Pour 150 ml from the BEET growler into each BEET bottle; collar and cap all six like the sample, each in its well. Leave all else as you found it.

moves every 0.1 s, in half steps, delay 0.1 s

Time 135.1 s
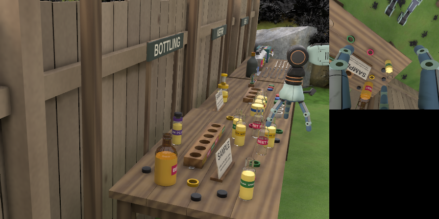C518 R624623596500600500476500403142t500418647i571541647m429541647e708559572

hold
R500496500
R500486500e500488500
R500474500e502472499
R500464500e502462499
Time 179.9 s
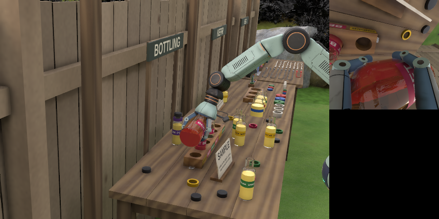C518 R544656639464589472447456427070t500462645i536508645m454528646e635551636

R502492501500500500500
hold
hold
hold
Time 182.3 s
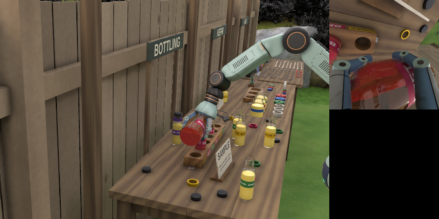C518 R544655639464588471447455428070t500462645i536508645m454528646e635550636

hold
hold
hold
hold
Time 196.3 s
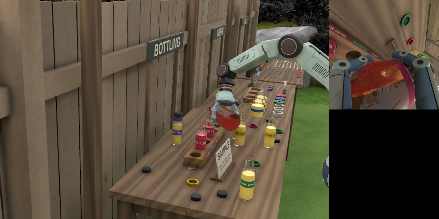C518 R580654679493585447504447415069t500462644i535507644m454528646e642559663

hold
hold
hold
hold
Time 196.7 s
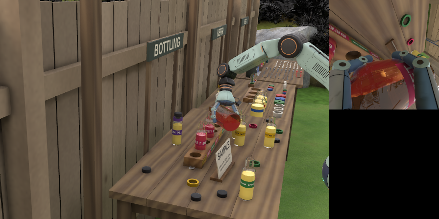C518 R580654679493585447504447415069t500462644i535507644m454528646e642559663

hold
hold
hold
hold
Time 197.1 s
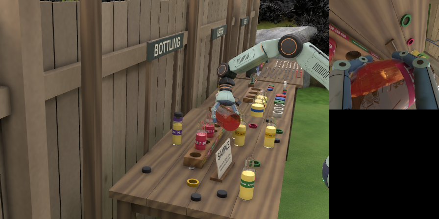C518 R580654679493585447504447415069t500462644i535507644m454528646e642559663

R502494499
R502492499498500499500
hold
R501494502
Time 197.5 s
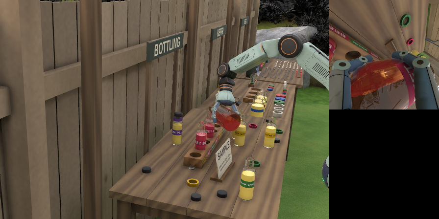C518 R580653679494584447504447415069t500462644i535507644m454528646e642559663

R501494502498500501500
hold
hold
hold
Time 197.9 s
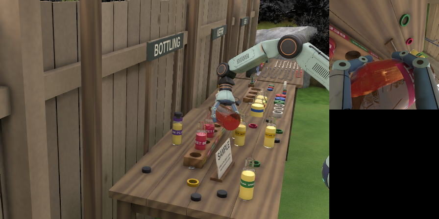C518 R580653679494584446504446416069t500462644i535507644m454528646e642560663

hold
hold
hold
hold
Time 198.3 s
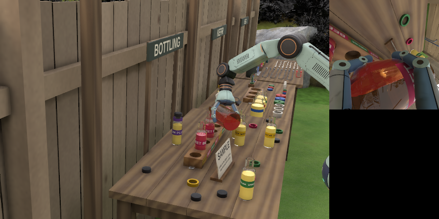C518 R580653679494584446504446416069t500462644i535507644m454528646e642560663

hold
hold
hold
hold
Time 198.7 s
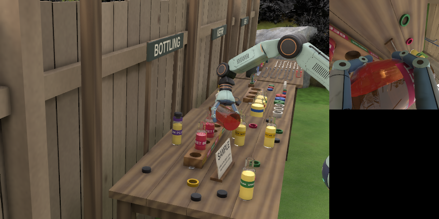C518 R580653679494584446504446416069t500462644i535507644m454528646e642560663

R501500502505500503500
R499506504512500505500
R498510507516500505500
R499510509519500507500
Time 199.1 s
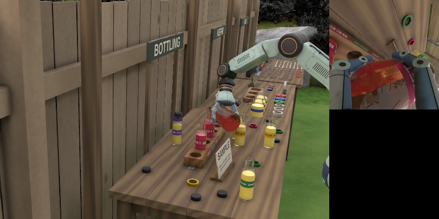C518 R579655680492587451505452413069t500462644i535507644m454528646e643557662

R498504507517500507500
R499498504514500506500
hold
R501494502
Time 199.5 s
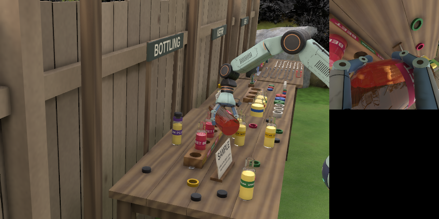C518 R579657681488592462507462408069t500462644i535507644m454528646e644554659

hold
hold
hold
hold
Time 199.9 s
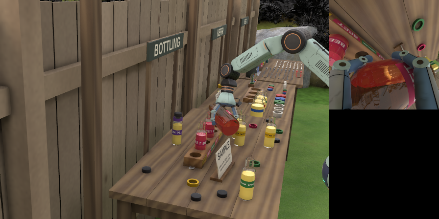C518 R579657682488592462507463408069t500462644i535507644m454528646e644554659

hold
R500496500
hold
hold
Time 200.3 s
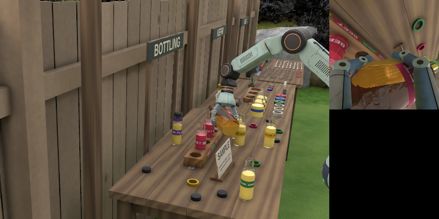C518 R579657682488592462507463408069t500462644i535507644m454528646e644554659

hold
R499480496507500504500
R492464488517500507500
R475454466526500509500
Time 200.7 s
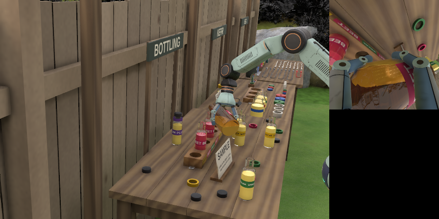C518 R578655681486593466508467406069t500462644i535507644m454528646e645550656

R456456446528500508500
R445456435530500510500
R440460433531500512500
R438462429531498513500t500516496i473499492m537476489
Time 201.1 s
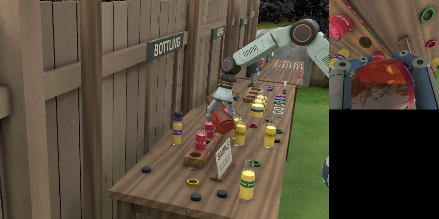C518 R566646669478597490509492401069t500462644i535507644m454528646e647541642

R438466429531498513500
R438476429531500512500
R436482428531500512500
R435492426531500513500
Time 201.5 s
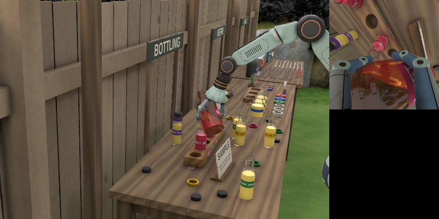C518 R554642656471595512510515402069t500463644i535507644m454528646e644539629

R437498425531500513500
R438508427531500512500
R438516427531498513500
R438526429531498513500
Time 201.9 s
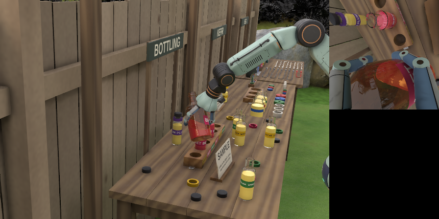C518 R539643640462586534508540409068t500463644i535507644m454529646e636546616

R440532433531500512500
R443538436531500512500m536474490
R445542437529500512500
R445548435529500512500
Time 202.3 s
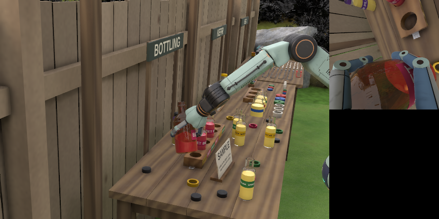C518 R525650626454571553504561421068t500463644i535507644m455529646e625562603

R446550441529500512500
R449554444526500511500
R456552453522500510500
R474548470514500506500
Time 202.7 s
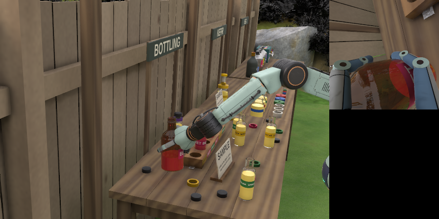C518 R513661613449555566498576435068t500463644i535507644m455529646e617587591

R491540490507500504500i473500493
R500520500m535473490
hold
R502496501
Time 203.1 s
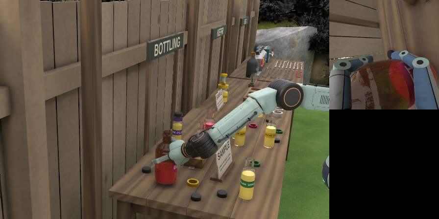C518 R510668610448550569496580440068t500463644i535507644m455529646e615595589

R502498501498498499500
hold
hold
Ri473501493m535472489
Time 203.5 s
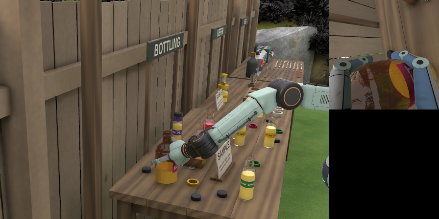C518 R510668610447550569497580440068t500463644i535507644m455529646e616594590

hold
R500494500
hold
R502494501
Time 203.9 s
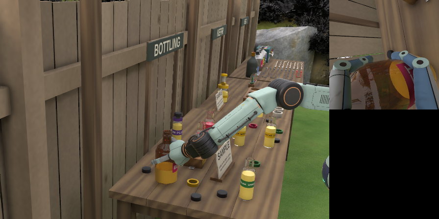C518 R510668610447550569497580440068t500463644i535507644m454529646e615594590

hold
hold
R501496498498502499500
R499498498
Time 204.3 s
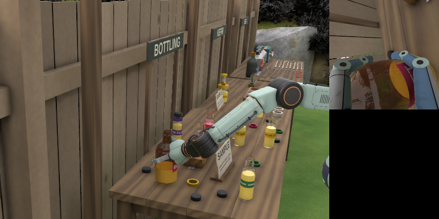C518 R510668610448550569497580439068t500463644i535507644m454529646e615594590

R498502499496500499500
R496506501496500499500
R496506501496500499500
R498506501496500499500i472502493m534471489
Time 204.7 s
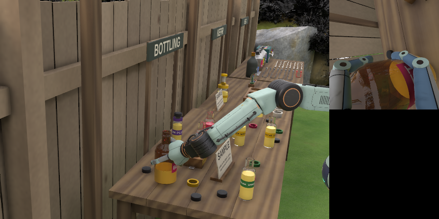C518 R509670611448552568497578438068t500463644i535507644m454529646e615596590

R500506500
R502506499498500499500
R502506499
R500510500
